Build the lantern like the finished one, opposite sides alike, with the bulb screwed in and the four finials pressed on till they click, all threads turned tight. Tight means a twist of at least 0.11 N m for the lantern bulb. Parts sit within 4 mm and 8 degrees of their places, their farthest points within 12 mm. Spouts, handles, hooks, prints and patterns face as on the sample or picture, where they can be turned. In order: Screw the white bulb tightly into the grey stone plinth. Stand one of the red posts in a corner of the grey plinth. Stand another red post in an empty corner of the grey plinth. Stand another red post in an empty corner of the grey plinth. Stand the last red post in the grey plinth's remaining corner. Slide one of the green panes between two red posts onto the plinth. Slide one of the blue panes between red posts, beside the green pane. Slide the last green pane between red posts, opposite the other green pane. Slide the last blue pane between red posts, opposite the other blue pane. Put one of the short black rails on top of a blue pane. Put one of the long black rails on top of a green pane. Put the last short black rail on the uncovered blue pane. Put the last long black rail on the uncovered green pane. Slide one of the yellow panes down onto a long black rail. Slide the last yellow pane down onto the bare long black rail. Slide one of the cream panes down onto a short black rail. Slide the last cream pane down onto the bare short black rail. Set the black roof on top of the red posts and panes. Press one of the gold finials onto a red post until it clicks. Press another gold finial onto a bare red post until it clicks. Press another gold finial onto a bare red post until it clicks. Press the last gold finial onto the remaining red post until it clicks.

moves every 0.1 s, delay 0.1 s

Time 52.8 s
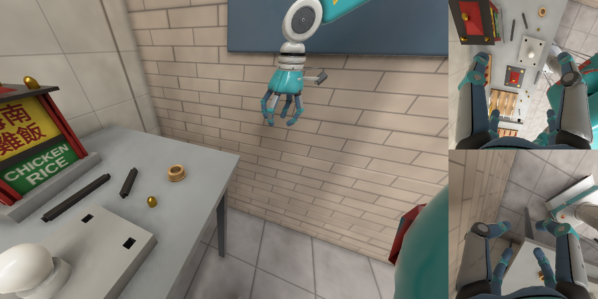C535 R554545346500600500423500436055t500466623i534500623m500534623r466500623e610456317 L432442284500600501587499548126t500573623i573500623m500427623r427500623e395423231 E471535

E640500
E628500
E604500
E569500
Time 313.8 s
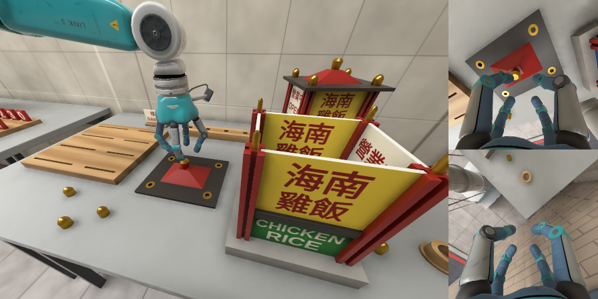C535 R609498250500600500598500483037t500475623i525500624m500525623r475500623e637445183 L474553326500600499600500505044t500529623i529500623m500471623r472500623e405485311 E515535

L498504502
hold
hold
hold
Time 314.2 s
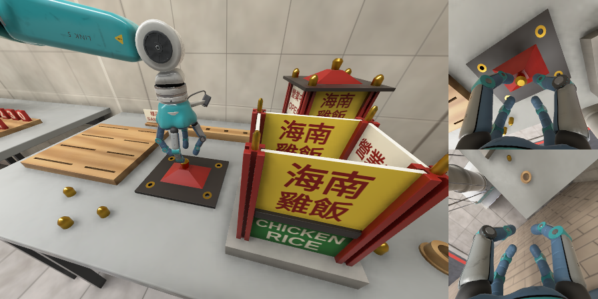C535 R609498250500600500598500483037t500475623i525500624m500525623r475500623e637445183 L473556327500600500600500505044t500529623i529500623m500471623r472500623e405486311 E515535

L499503501
L498508501t500498500i498500500m500502500r502500500
L497514501t500495499i494500499m500506499r507500498
L498516501t500498500i498500500m500502500r501500500
L499515500
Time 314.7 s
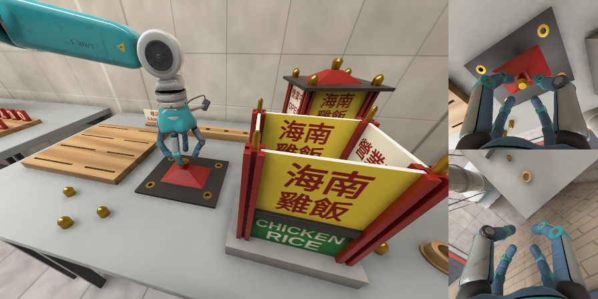C535 R609498250500600500598500483037t500475623i525500624m500525623r475500623e637445183 L473559328500600499600500505041t500527623i527500623m500473623r473500623e405488310 E515535

L500512499501500499500
Lr499500500
L500500500500500500500
L500499500
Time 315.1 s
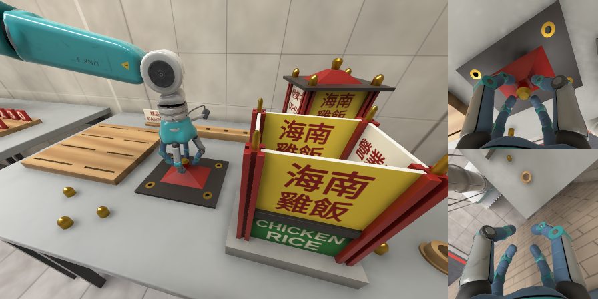C535 R609498250500600500598500483037t500475623i525500624m500525623r475500623e637445183 L472565328500600500600500505039t500526623i526500623m500474623r473500623e405491310 E515535

Lt500495500i496500500m500504500r505500500
hold
Lt500495500m500504500r505500500
Lt500495500i496500500m500504500r505500500
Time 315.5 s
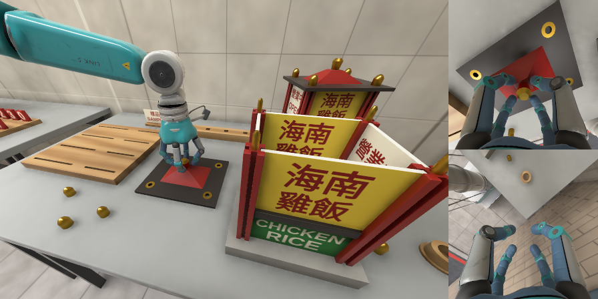C535 R609498250500600500598500483037t500475623i525500624m500525623r475500623e637445183 L472565328500600500600500505034t500523623i524500623m500476623r476500623e405491310 E515535

Lt500495500i496500500m500504500r505500500
Lt500495500i496500500m500504500r505500500
Lt500495500i496500500m500504500r505500500
Lt500495500i496500500m500504500r505500500
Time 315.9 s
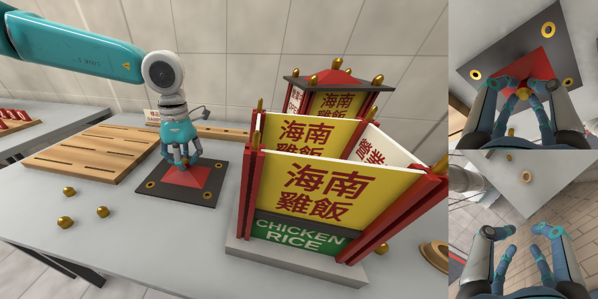C535 R609498250500600500598500483037t500475623i525500624m500525623r475500623e637445183 L472565328500600500600500505023t500517623i519500623m500481623r482500623e405491310 E515535

Lt500500499i496500500m500505500r506500499
Li496500500m500505500r500500499
Li495500500m500500499
Lt500492497i492500496m500509495r510500495
